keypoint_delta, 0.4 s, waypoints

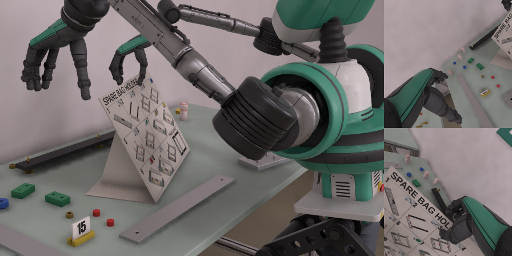R -164 301 1401, 0 100 1, -100 0 3, 40, tips 15 19 124, 21 74 125, 4 74 125, -13 75 122, -28 77 109. L -226 212 900, -1 100 0, 83 1 -56, 96, tips 15 10 124, 21 -103 125, 4 -104 125, -12 -104 122, -27 -100 104. Base. Camera 569, 1 30 96, 100 -4 0

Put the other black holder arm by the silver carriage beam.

R501521501495500499504500499t500500500i500500500m500500500r500500500l500500500 L500500500496500503504500498t500500500i500500501m500500500r500500500l499497498 B500500500
